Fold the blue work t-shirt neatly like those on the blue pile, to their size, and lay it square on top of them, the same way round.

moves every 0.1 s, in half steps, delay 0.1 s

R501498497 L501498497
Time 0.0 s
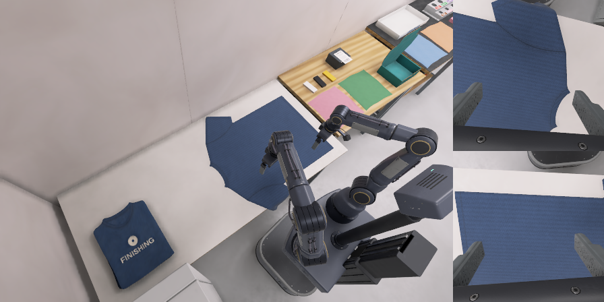C562 R632780414500600500426500432110e694702370 L561769375500600500427500432110e574703298

L489496492501498502500
L468490483501494502500
L449486475502488504500
L435484471502486504500
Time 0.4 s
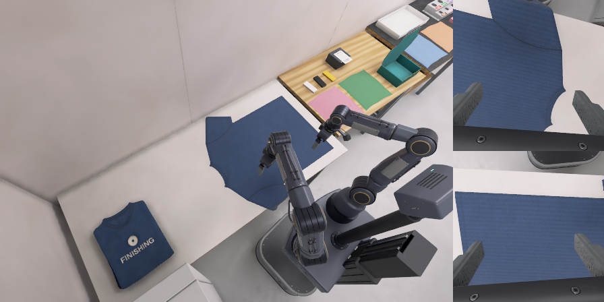C562 R632780414500600500426500432110e694702370 L557767373499600500429500430110e574703296

L428480466503484505500
L421478462503484505500
L416478460504482507500
L408476458504480507500
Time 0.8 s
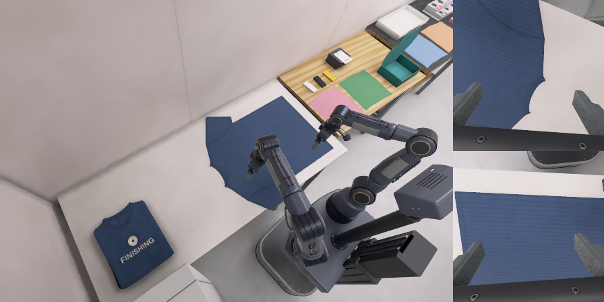C562 R632780414500600500426500432110e694702370 L541763366496600502437499422110e572703292

L405476457504480507500
L404476455504480507500
L402474454504480507500
L402474454504480507500
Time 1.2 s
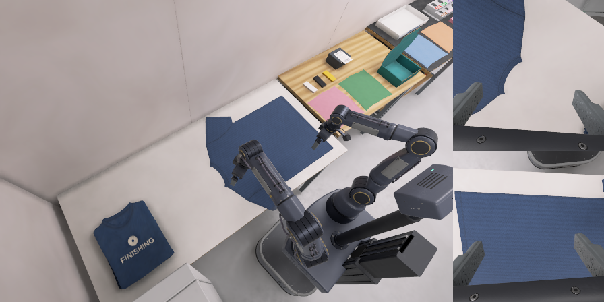C562 R632780414500600500426500432110e694702370 L521759358491600504449499414110e569703290

L404474455504480507500
L404476455504480507500
L411476459504480507500
L415478459501480506500
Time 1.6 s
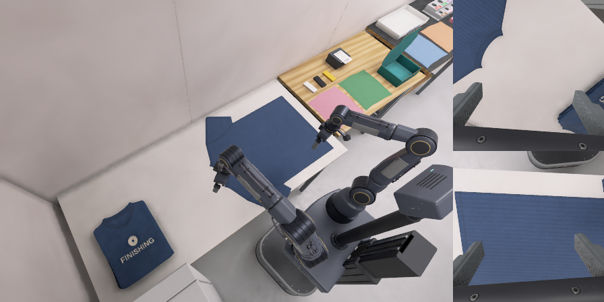C562 R632780414500600500426500432110e694702370 L501754349486599505462499408110e565706291

L420478463501482506500
L426480467503484505500
L434482469503486505500
L444484471503488505500
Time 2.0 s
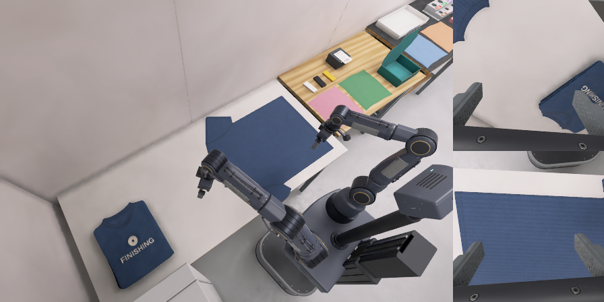C562 R632780414500600500426500432110e694702370 L484749342482598505474500403110e558710295

L463490481502492504500
L484494490
hold
hold
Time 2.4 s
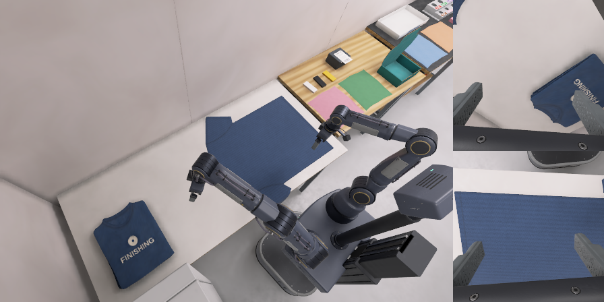C562 R632780414500600500426500432110e694702370 L477748339480598505479500402110e553713298

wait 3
L504498498
hold
hold
R503500501500500500460 L504500500500500500460
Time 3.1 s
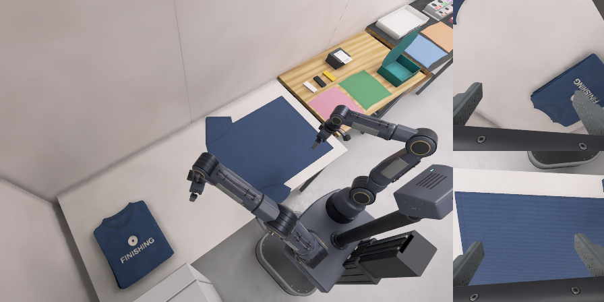C562 R632780414500600500426500432110e694702370 L478748339480598505478500402110e553713298

R508508503500500500460 L519512501500504500460
R514516506500502500460 L536524504499508498460
R521522509 L549534504499512498500
R523524510500502500460 L555540505498512496460
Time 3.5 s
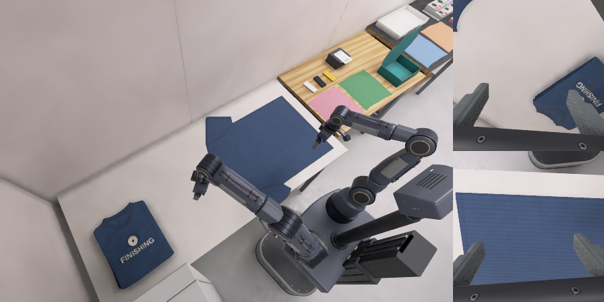C562 R634782415500600500426500433101e694702370 L482751340481598505475500403087e556711295

R524526512500504500460 L563548508498514496465
R527528513501504502466 L567552508498514496500
R530532514 L574556508498516496500
R531534516500502500500 L574556508498518496500
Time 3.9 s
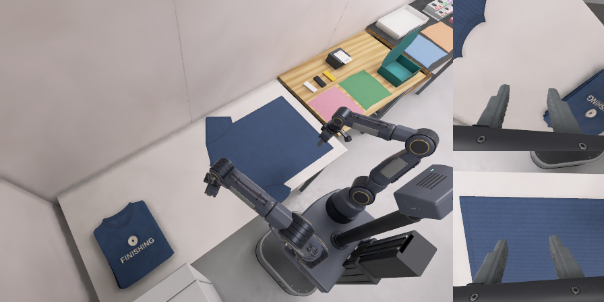C562 R639788418500600500424500434045e695702370 L495762341483598505465499406045e563706288

R529534516502504499500 L577560509497518495500
R532538517 L583566511497518495500
R532536515500504500500 L583564511497518495500
R533538516500504500500 L584566510497520495500
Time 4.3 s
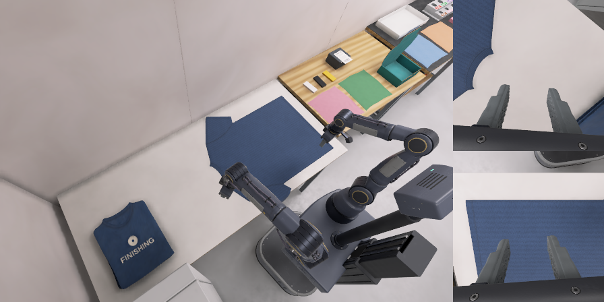C562 R645796422500600500423500436045e694702370 L511775344487599505453498412045e568703282

R533538516500504500500 L586568509497520495500
R534538518500504500500 L586566509497520495500
R534538518500504500500 L584566510497520495500
R534540518500504500500 L587568511497520495500
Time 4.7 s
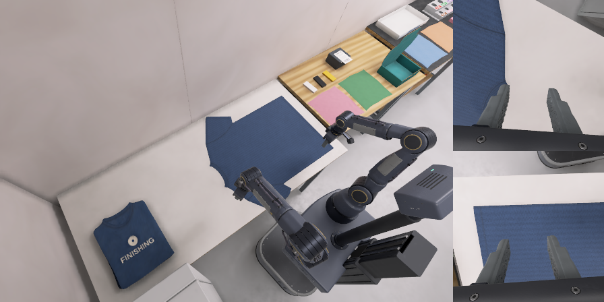C562 R652804425500600500421500438045e692702373 L529789346491599504441498419045e570703280

R533538516502504499500 L584568510497520495500
R533536516 L582564509497518495500
R531534516501504502500 L579562508497518495500
R529534516 L576560507497518495500
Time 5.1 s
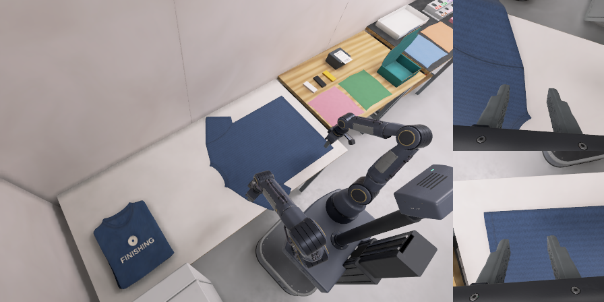C562 R659812429500600500420500440045e689703377 L546804348495600503431498428045e570703283

R528532515500504500500 L572558508498518496500
R527530513 L567552508498516496500
R524528512502502499500 L565550507498514496500
R522526511502502499500 L557544506498512496500
